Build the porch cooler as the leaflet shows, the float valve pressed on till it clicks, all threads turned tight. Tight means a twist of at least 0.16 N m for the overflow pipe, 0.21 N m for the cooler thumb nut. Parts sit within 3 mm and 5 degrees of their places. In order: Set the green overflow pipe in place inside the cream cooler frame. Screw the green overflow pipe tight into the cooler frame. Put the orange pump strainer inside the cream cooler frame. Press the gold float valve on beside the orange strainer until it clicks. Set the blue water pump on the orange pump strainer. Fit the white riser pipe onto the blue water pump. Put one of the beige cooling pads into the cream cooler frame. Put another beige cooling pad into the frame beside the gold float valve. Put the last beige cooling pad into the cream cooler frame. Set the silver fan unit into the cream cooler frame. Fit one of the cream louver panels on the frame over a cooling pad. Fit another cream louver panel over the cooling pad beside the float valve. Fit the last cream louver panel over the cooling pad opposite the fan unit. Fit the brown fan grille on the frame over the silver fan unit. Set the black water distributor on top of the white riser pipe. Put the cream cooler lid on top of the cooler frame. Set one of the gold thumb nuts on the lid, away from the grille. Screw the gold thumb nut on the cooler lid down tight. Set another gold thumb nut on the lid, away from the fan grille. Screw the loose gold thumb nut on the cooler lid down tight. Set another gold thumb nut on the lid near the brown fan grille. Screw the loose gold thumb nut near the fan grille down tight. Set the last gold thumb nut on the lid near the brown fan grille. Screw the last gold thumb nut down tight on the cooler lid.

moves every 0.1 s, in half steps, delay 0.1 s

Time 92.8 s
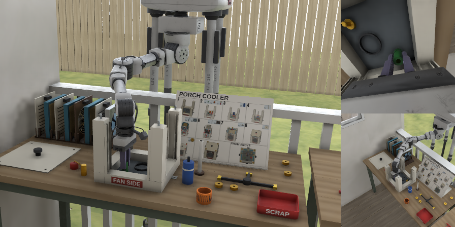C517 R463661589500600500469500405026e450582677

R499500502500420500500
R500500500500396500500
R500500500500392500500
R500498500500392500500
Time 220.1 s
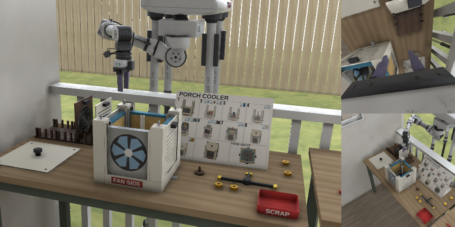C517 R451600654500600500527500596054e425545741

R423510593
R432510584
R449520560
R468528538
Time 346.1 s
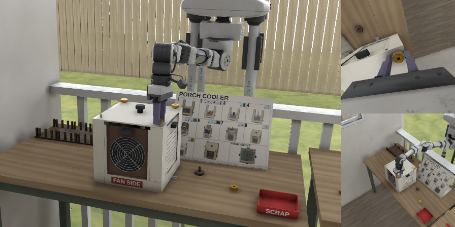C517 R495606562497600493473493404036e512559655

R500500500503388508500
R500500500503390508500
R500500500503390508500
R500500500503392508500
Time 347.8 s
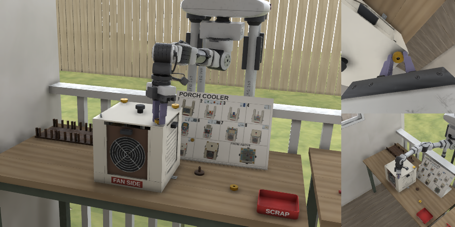C517 R495607562496600494551497414028e512560654

R500500500495612491500
R500500500495612491500
R500500500495612491500
R500500500495612491500
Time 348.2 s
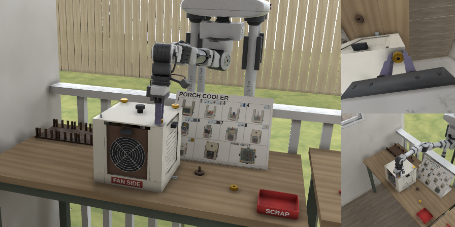C517 R495607562497600494475493403028e513560654

R500500500497610492500
R500500500497610492500
R500500500497612492500
R500500500497612492500
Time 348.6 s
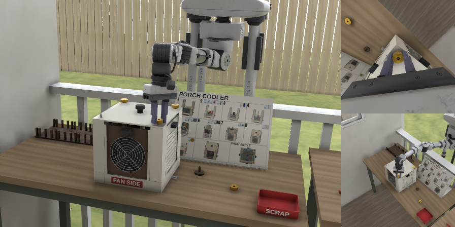C517 R495607562497600494414495449028e513560654

R500500500497612492500
R500500500496612494500
R500500500497612492500
R500500500497612492500
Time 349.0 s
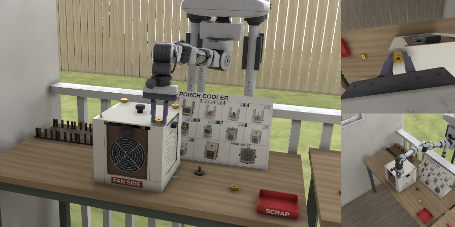C517 R495607562496600493403498525028e512559655

R500500500496612489500
R500500500495610491500
R500500500495610491500
R500500500495612491500
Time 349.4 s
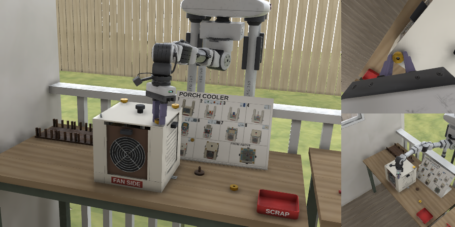C517 R495607562496600494449503586028e513559655

R500500500496612489500
R500500500496612489500
R500500500495612491500
R500500500494612493500
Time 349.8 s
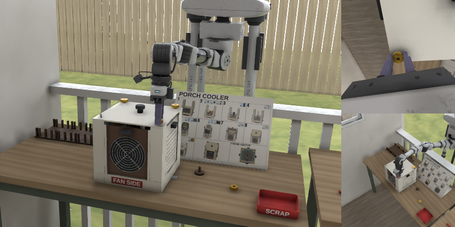C517 R495607562497600494525506597028e513559654

R499500502497612492500
R499500502497612492500
R500500500497608492500
R500500500496586494500
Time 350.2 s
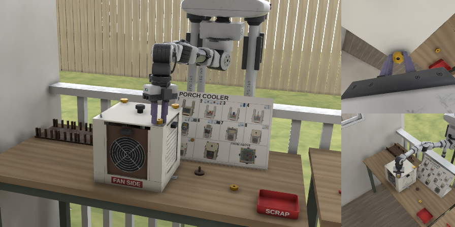C517 R495607562497600494586506550028e513558655

R500500500498562495510
R499500502499536497508
R499500502500510500500
R500500500501462503500
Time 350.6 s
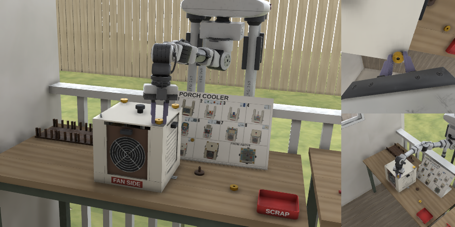C517 R495607562497600493599504513033e512558655

R500498500502418505500
R500500500503394508500
R500500500503388508500
R500500500503388508500
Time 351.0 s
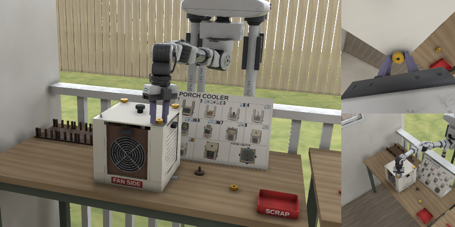C517 R494607562497600493576506564036e512558655

R500500500503388508500
R500500500502388510500
R500500500503388508500
R500500500503390508500
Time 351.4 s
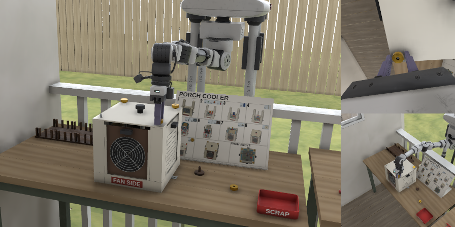C517 R495607562497600493508507599036e512559655

R500500500503390508500
R500500500503388508500
R500500500503388508500
R501500498503388508500
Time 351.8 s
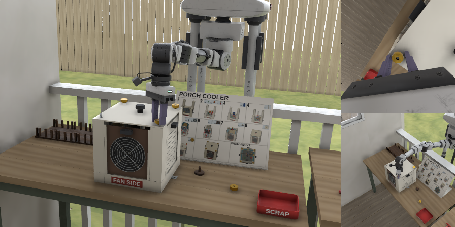C517 R494607562497600494435503576036e512559655

R501500498502388510500
R500500500503390508500
R499500502503390508500
R500500500503388508500
